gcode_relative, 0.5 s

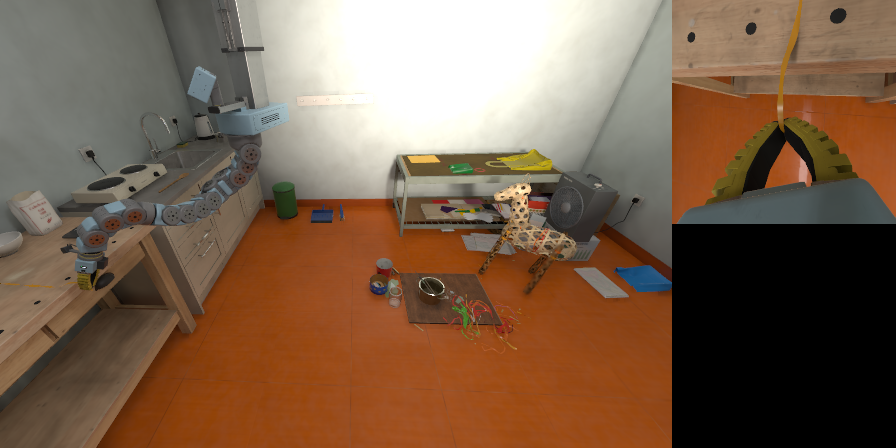R 850 -221 894, 38 -25 -89, -77 -61 -15, 0. Base. Camera 1108 936 1588, -76 -36 -54, -41 91 -4

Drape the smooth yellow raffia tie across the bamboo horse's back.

G91 G1 X8.8 Y43.0 Z36.8 A-3.3 B1.8 C18.3 S0.5
